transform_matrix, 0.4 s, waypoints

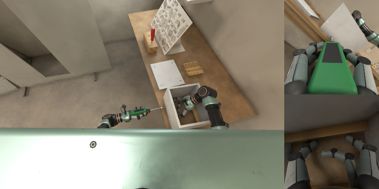R 360 -222 15, -9 49 -87, 99 8 -6, 44, tips 0 -47 145, 12 44 148, -12 -17 119. L 341 -8 16, 26 -97 2, -68 -17 71, 35, tips 0 27 145, 12 -25 146, -12 -25 146. Base. Camera 113 0 774, 42 0 -91, 1 -100 0
right matrix: -0.044 0.995 -0.091 0.360 0.869 0.083 0.489 -0.222 0.494 -0.057 -0.868 0.015; gripper: 0.044; thumb: 0.000 -0.047 0.145; index: 0.012 0.044 0.148; middle: -0.012 -0.017 0.119
left matrix: 0.683 -0.684 0.257 0.341 0.194 -0.169 -0.966 -0.008 0.704 0.710 0.017 0.016; gripper: 0.035; thumb: 0.000 0.027 0.145; index: 0.012 -0.025 0.146; middle: -0.012 -0.025 0.146
base: 0.000 0.000 0.000

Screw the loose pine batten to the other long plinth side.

right matrix: -0.042 0.994 -0.098 0.369 0.873 0.084 0.481 -0.217 0.487 -0.065 -0.871 0.015; gripper: 0.045; index: 0.012 0.045 0.148; middle: -0.012 -0.016 0.119
left matrix: 0.683 -0.684 0.257 0.341 0.193 -0.171 -0.966 -0.009 0.704 0.710 0.015 0.016; gripper: 0.020; thumb: 0.000 -0.016 0.120; index: 0.012 0.009 0.131; middle: -0.012 0.009 0.131
base: 0.000 0.000 0.001
